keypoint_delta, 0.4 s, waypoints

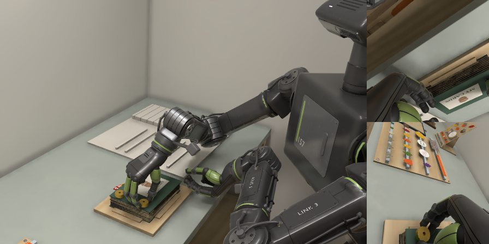R -64 613 815, 1 100 -5, -85 -2 -53, 17, tips 15 31 124, 24 65 125, 6 62 124, -10 42 56, -22 42 51. L 57 590 903, -91 0 42, -4 -99 -10, 14, tips 15 -32 124, 24 -61 125, 6 -61 125, -10 -40 66, -22 -40 59. Base. Camera 1528, 3 42 90, 100 -7 0

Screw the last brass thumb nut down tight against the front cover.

R499500498507500495489501505t500497499i500504500m500504500r500499500l501499500 L499500499500495499501504500t500500500i500500500m500500499r500500500l500500500 B500500500
